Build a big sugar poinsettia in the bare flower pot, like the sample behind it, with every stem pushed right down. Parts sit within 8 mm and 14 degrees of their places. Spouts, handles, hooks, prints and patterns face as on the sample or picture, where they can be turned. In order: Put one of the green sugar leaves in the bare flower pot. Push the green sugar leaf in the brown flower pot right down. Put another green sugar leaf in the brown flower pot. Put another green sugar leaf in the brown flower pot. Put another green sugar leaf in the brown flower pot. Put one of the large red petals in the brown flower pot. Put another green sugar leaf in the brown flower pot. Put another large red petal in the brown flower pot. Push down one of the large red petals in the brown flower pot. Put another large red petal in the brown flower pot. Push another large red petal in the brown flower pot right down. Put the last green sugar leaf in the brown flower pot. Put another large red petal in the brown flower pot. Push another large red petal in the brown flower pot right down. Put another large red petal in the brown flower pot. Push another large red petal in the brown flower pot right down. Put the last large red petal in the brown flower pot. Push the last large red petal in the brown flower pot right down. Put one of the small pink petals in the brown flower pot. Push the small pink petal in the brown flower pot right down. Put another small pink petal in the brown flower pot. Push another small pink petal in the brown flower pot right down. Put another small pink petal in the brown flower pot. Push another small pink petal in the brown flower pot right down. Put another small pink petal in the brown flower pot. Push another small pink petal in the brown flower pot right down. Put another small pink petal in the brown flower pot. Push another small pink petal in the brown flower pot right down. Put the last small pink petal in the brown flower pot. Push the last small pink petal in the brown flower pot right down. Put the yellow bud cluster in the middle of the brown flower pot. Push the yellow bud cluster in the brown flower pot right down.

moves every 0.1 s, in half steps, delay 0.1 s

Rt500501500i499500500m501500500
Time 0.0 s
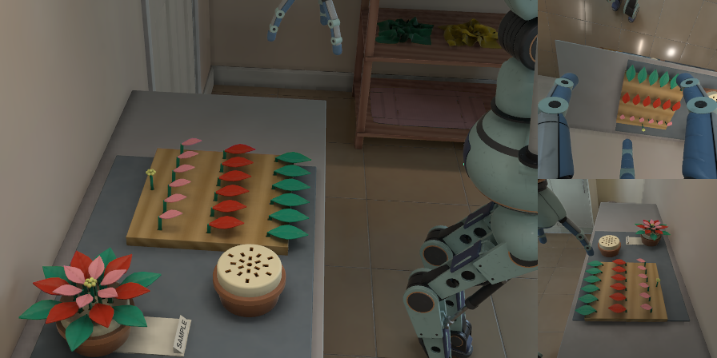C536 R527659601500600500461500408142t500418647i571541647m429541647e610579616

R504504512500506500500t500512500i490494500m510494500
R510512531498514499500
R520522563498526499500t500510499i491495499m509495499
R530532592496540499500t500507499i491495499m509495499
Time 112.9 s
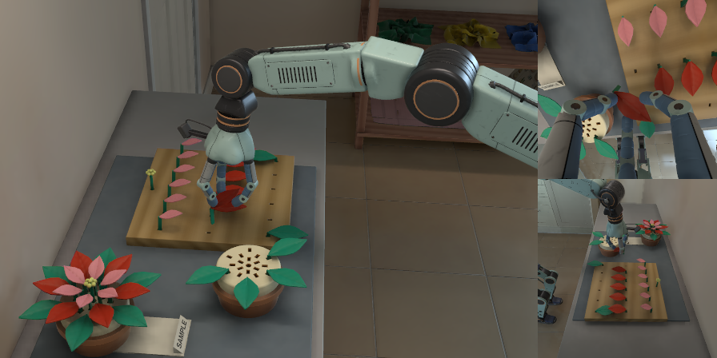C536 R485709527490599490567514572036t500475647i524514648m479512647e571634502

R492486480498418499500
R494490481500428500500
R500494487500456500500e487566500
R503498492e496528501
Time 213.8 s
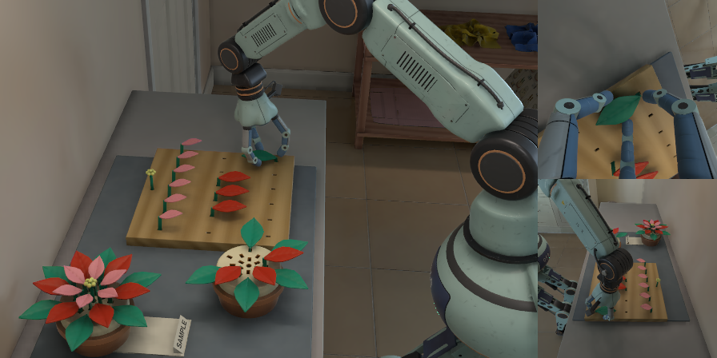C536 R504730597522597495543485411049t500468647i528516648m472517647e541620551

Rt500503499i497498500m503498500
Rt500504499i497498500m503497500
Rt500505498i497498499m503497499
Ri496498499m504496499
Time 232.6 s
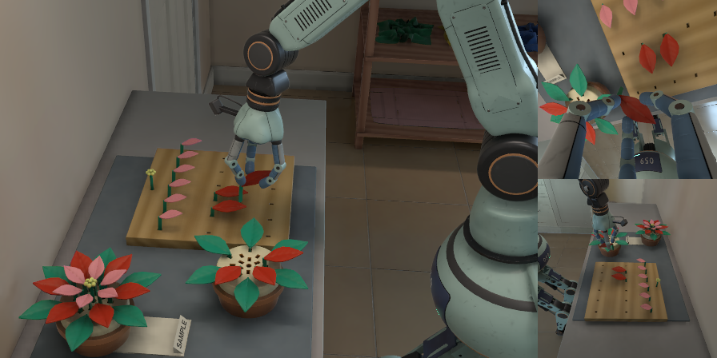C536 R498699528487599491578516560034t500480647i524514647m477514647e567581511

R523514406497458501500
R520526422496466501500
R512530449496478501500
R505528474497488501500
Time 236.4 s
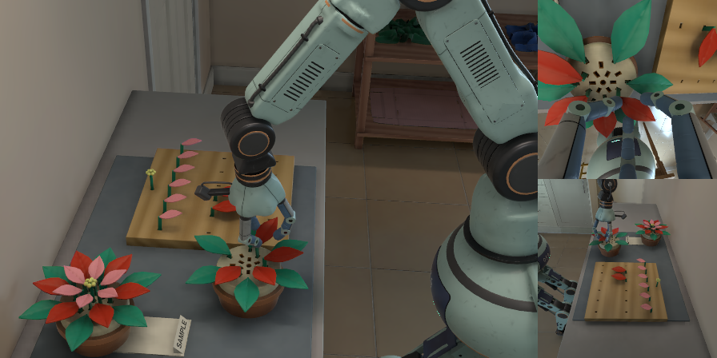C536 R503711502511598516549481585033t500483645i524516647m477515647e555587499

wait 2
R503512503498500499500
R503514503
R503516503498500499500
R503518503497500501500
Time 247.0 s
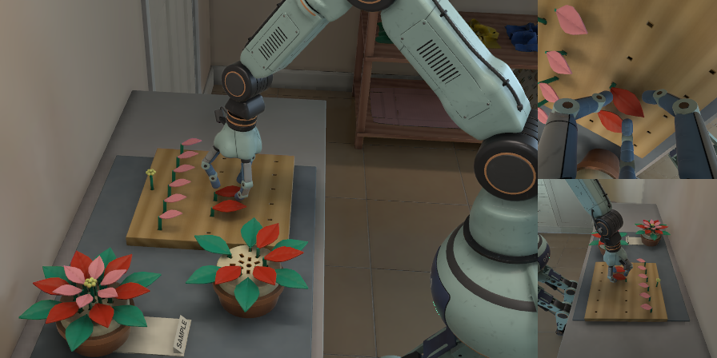C536 R487725557488599500599512498049t500468646i528516646m472516647e545600527

hold
R497502501
hold
hold
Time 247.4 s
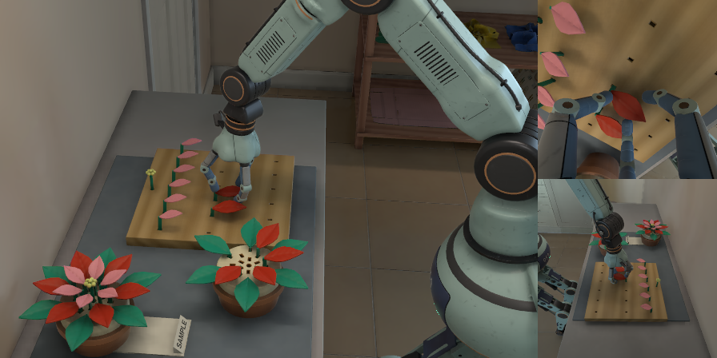C536 R487727557488599500599512498049t500468646i528516646m472516647e544601528

R493500502
R489500502
R489502502
R489502502
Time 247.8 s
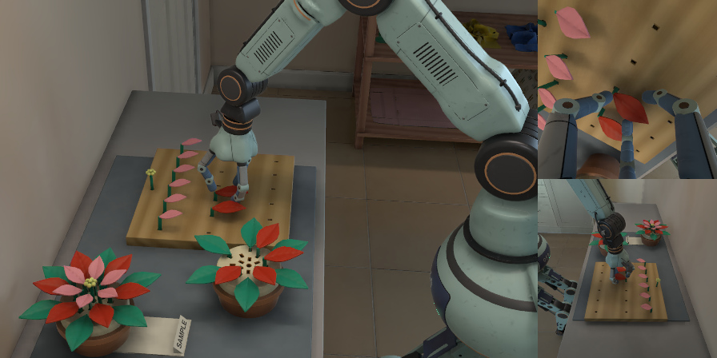C536 R485727558488599500599512498049t500468646i528516646m472516647e544601528

R490500503
R493500502
hold
hold
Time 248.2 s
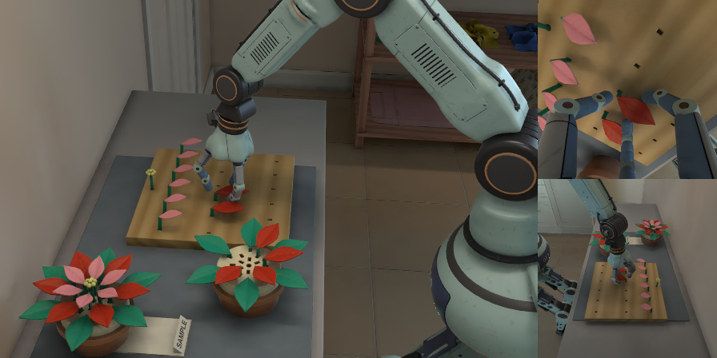C536 R483727558488599500599512498049t500468646i528516646m472516647e543603528

hold
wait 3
Rt500502501i498499500m503499500
hold
Rt500502501m503499500
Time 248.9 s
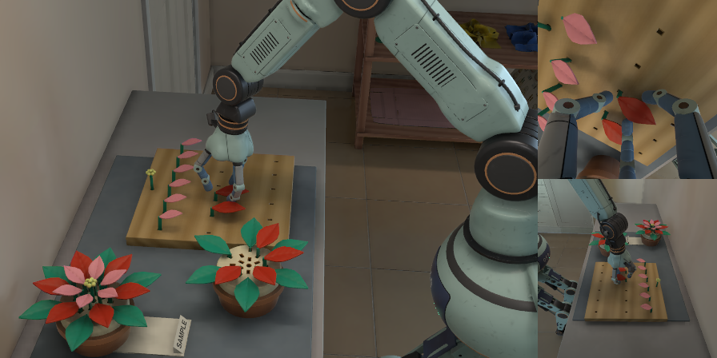C536 R483727558488599500599512498047t500469647i527516646m473516647e543603528

Rt500502501i498499500m503498500
Rt500502501
Rt500503501i498499501m503498500
Rt500504500m504498499
Rt500505499i497500500
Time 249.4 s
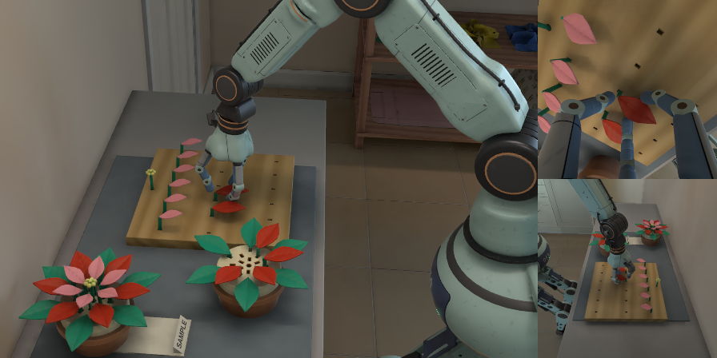C536 R483727558488599500599512498043t500472648i527515647m475514647e543603528

Rt500505499i496499500m505498499
Rt500505499i495499499m505498499
Rt500505499
hold
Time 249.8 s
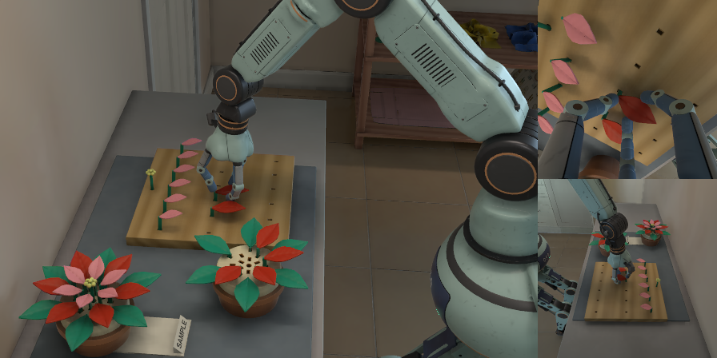C536 R483727558488599500599512498037t500478647i526515648m476513647e543602528

hold
hold
hold
R498498499
R498496499
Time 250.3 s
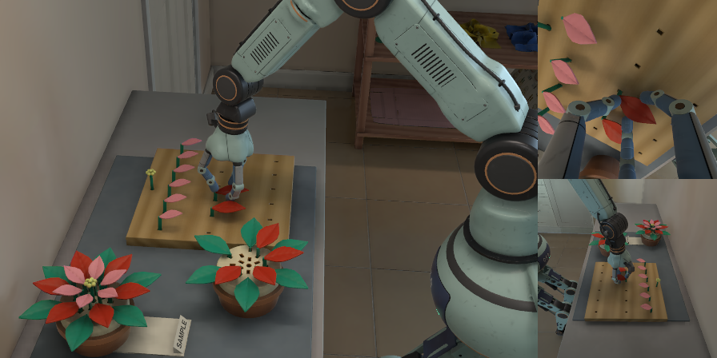C536 R483727558488599500599512498034t500481647i526515648m477513647e543603528

R500494500
R500492500
R500492500
R500492500
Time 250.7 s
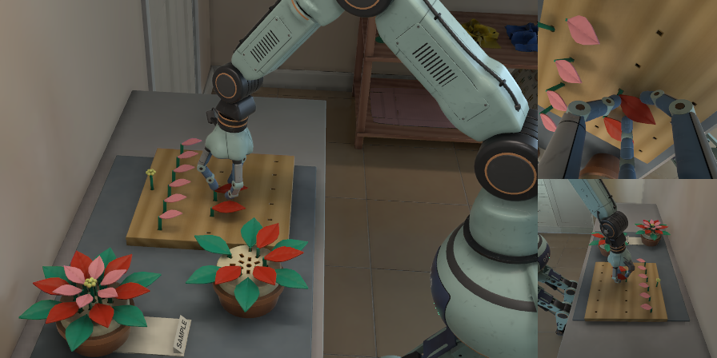C536 R483725558488599500599512498034t500481647i526514648m477513647e543602528

R500492500
hold
R500498500
hold
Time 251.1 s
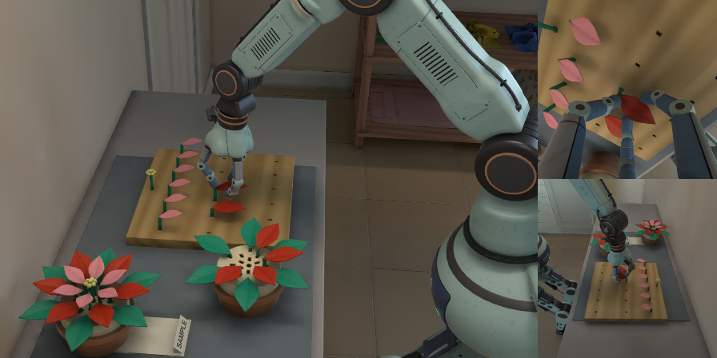C536 R483724558488599500599512498034t500481647i526514648m477512647e544601528

hold
R500498500
R500496500
R500492500
R500488500
R501484498
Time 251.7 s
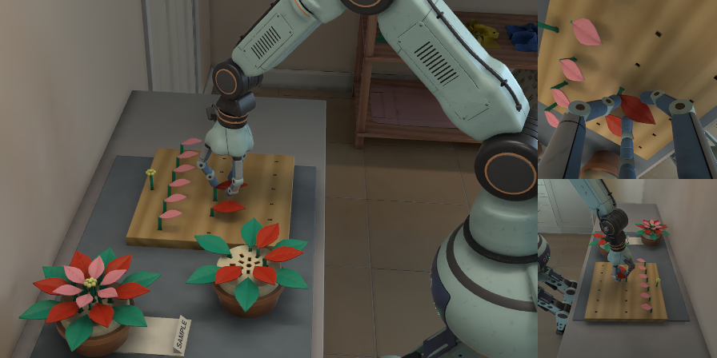C536 R483723558488599500599512498034t500481647i526514648m477512647e544601527

R501480498
R500464494498494499500
R502448488500486500500
R509444469500462500500
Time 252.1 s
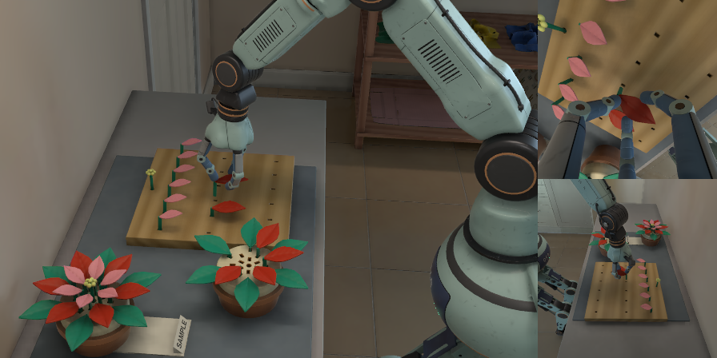C536 R483718557488599500599512500034t500481647i526514648m477512647e546598526

R516450450499438502500
R517462442499426502500
R516472440499422502500
R512476436497422501500
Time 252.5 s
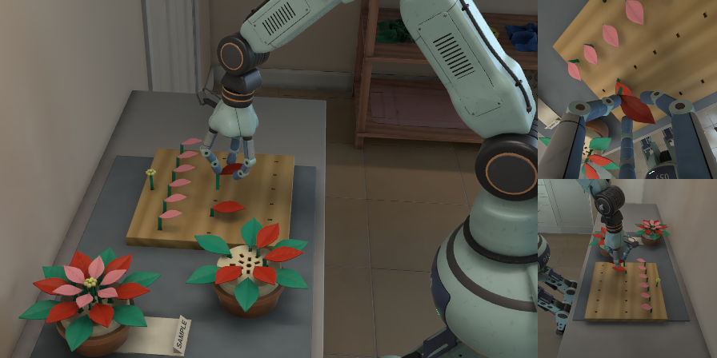C536 R486707548488599495591513539034t500481647i526514648m477512647e553591521

R511478436497422501500
R509478435497422501500
R509478433497422501500
R507480433496422499500
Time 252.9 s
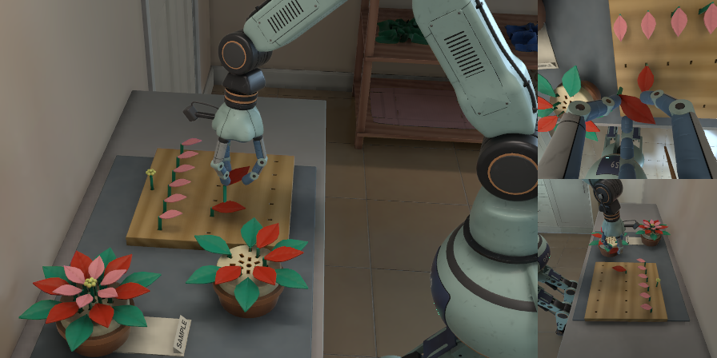C536 R489702534492599488554514583034t500481647i526514648m477512647e557587516

R506484432496422499500
R503492429496422501500
R503502427496424501500
R503514433496432499500
